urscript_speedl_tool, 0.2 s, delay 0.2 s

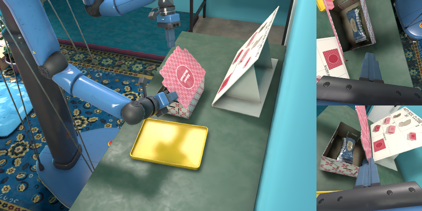R 12 828 982, 59 33 73, 70 -67 -25, 1. L 13 776 1255, 8 93 -35, -60 32 73, 0. Base. Camera 956, -4 66 75, 100 5 0

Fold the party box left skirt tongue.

speedl(in_tool([-0.004, -0.054, 0.003, -0.30, -0.03, -0.65]), a=5) # right
rq_move(255) # right
speedl(in_tool([0.154, 0.020, 0.054, 0.16, -0.07, 0.67]), a=5) # left
rq_move(255) # left
set_base([0.000, 0.000, 0.00])
